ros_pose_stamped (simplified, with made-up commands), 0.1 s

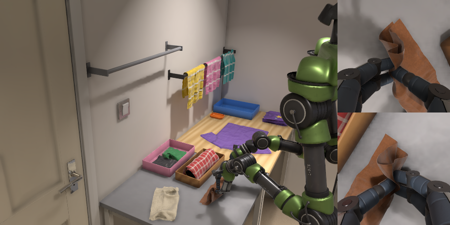R 395 -83 72, 29 0 -96, -73 -65 -22, 0, tips 0 -6 143, 12 6 145, -12 7 146. L 396 75 71, 30 0 -96, 72 -66 22, 0, tips 0 5 143, 12 -6 145, -12 -6 145. Base. Camera -6 1262 951, 46 -81 -37, -87 -50 1
right_pose: {position: {x: 0.3948, y: -0.0832, z: 0.0715}, orientation: {x: -0.899, y: 0.413, z: -0.136, w: 0.060}}
right_gripper: {position: 0.0000}
right_thumb: {thumb_x: 0.0000, thumb_y: -0.0059, thumb_z: 0.1429}
right_index: {index_x: 0.0115, index_y: 0.0064, index_z: 0.1448}
right_middle: {middle_x: -0.0115, middle_y: 0.0065, middle_z: 0.1456}
left_pose: {position: {x: 0.3960, y: 0.0752, z: 0.0709}, orientation: {x: 0.900, y: 0.410, z: 0.137, w: 0.060}}
left_gripper: {position: 0.0000}
left_thumb: {thumb_x: 0.0000, thumb_y: 0.0054, thumb_z: 0.1426}
left_index: {index_x: 0.0115, index_y: -0.0064, index_z: 0.1446}
left_middle: {middle_x: -0.0115, middle_y: -0.0060, middle_z: 0.1447}
base: {forward: 0.0000, left: 0.0000, turn_left: 0.000}

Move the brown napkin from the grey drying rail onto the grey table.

right_pose: {position: {x: 0.3802, y: -0.0830, z: 0.0593}, orientation: {x: -0.900, y: 0.406, z: -0.144, w: 0.061}}
right_thumb: {thumb_x: 0.0000, thumb_y: 0.0014, thumb_z: 0.1397}
right_index: {index_x: 0.0115, index_y: 0.0012, index_z: 0.1426}
right_middle: {middle_x: -0.0115, middle_y: -0.0005, middle_z: 0.1424}
left_pose: {position: {x: 0.3811, y: 0.0748, z: 0.0592}, orientation: {x: 0.901, y: 0.405, z: 0.142, w: 0.061}}
left_thumb: {thumb_x: 0.0000, thumb_y: -0.0133, thumb_z: 0.1318}
left_index: {index_x: 0.0115, index_y: 0.0096, index_z: 0.1366}
left_middle: {middle_x: -0.0115, middle_y: 0.0088, middle_z: 0.1368}
